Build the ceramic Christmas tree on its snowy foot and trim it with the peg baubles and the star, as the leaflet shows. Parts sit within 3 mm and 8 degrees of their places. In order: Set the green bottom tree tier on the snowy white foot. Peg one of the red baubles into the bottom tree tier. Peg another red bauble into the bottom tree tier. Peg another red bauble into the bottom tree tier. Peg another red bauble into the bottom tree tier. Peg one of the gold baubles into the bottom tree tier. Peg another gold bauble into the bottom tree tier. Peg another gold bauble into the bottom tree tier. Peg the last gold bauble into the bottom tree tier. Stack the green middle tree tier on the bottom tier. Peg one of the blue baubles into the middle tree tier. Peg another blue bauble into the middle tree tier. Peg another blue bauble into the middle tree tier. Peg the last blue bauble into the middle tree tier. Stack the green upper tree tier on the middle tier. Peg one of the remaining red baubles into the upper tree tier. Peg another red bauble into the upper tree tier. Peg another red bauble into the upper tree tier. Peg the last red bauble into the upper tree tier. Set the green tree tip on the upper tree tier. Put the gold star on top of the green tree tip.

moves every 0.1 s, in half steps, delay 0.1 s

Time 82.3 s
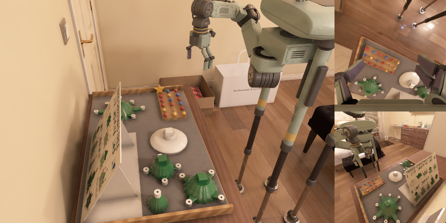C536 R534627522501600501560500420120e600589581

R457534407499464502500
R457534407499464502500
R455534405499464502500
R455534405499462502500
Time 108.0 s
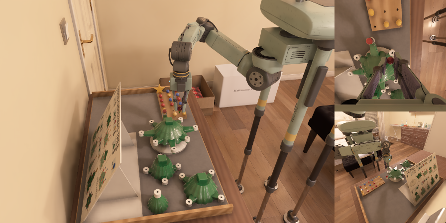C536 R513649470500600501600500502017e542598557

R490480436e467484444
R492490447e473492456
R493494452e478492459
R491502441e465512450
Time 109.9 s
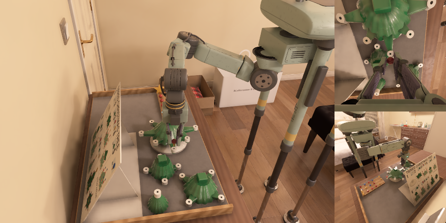C536 R506654426500600500600500502017e519600515

R501518506
R499522504
R499520502
R500520500e499504502
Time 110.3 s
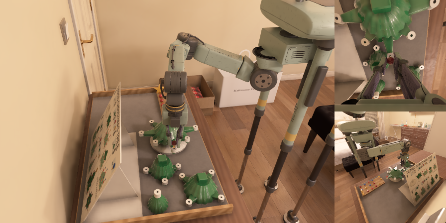C536 R506657427500600500600500502017e519602516

R500518500e500502503
R500512500
hold
hold
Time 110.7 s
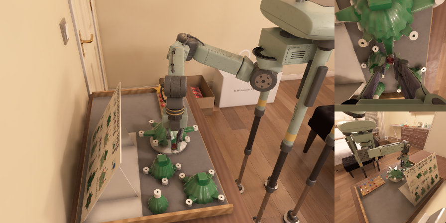C536 R506661426500600500600500502017e519603516

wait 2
R500502500
R500504500
hold
R500502500500500500510
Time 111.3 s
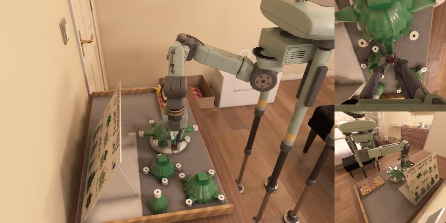C536 R506661426500600500600500502017e519603516

R500502500500500500509
hold
hold
R500496500
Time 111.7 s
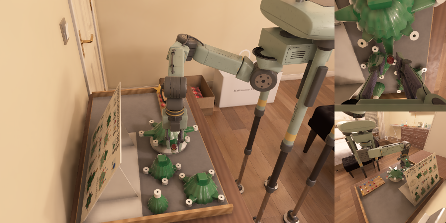C536 R506661426500600500600500502027e519603516

R500478500
R500460503500500500503
R498454516
R494456535e513478529
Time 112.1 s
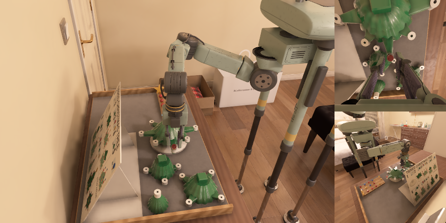C536 R506656427500600500600500502028e519602516

R490460565e522478555
R490462582e525486570
R491470577e525494568
R492478566e521496553
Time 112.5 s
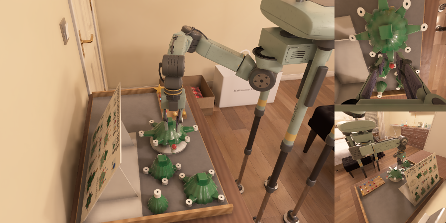C536 R504647442500600500600500502029e525598530

R492490551e518498540
R494496545e516502536
R494498545e516504536
R493500547e517506537
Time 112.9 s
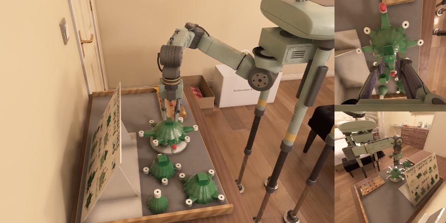C536 R503645453500600500600500502029e528598538

R494502545e518504536
R493502547
R493500547
R493504547
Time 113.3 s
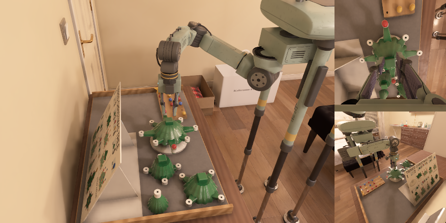C536 R501646461500600500600500502029e531599544

R494516560
R491528577e535522558
R487538592e544526565
R487540597e549530565
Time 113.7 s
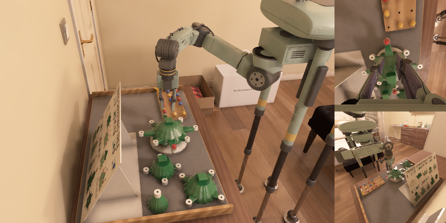C536 R500650475500600500600500502029e537603554

R486544601e553536566
R487542599e554534559
R487544599e552532550
R488544598e553532546
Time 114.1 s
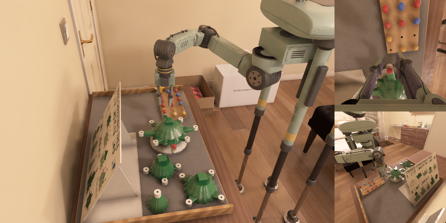C536 R497659496500600500600500502030e548610568

R488544588e548532540
R491540570e538530530
R493536547e524518518
R496536529
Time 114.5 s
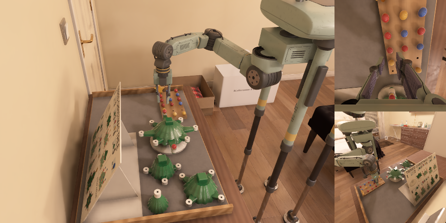C536 R495668513500600500600500502030e557617576

R498538513
R499538504
R500524500
hold
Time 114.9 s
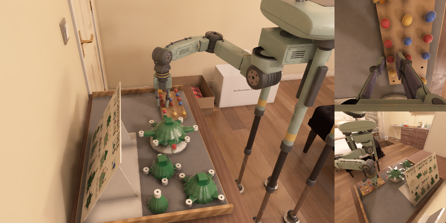C536 R494675515500600500600500502030e559621578

R500500500
hold
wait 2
R500500500500500500483
hold
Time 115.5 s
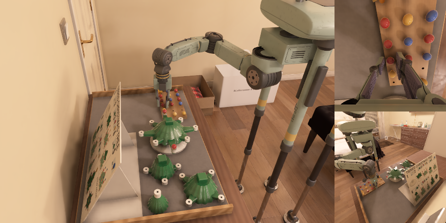C536 R494676515500600500600500502029e559621578

hold
hold
hold
hold
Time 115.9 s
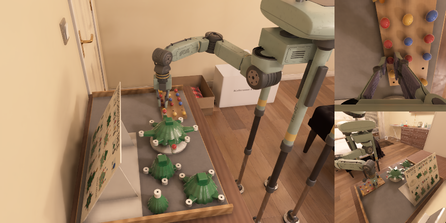C536 R494676515500600500600500502018e559621578

R500496500500500500494
R500478500
R501460498
R508456489500504500500
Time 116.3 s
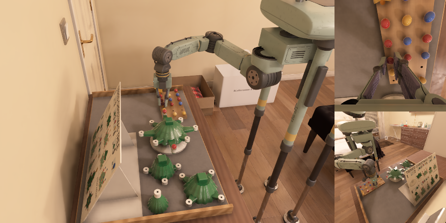C536 R494673515500600500600500502017e559621578

R517462473500510500500e495474494
R530466448500516500500e488470489
R544468426500524500500e479470482
R554470413500528497500e472468477
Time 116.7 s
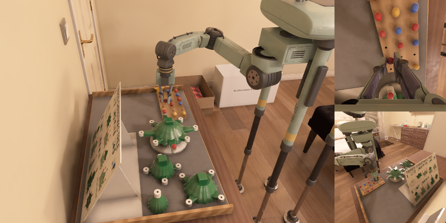C536 R499664508499600500600501494017e558615576

R556472410500530497500e467464471
R557474405498530499500e464460464
R556474407498530499500e462460460
R556476407498532499500e460460453
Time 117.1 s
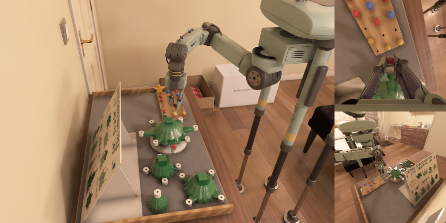C536 R511659489500600501596501472017e552607570

R557480405498532499500e459456448
R558486406498530499500e459456441
R557490408498530499500e450478436
R548494421498526499500e448502442
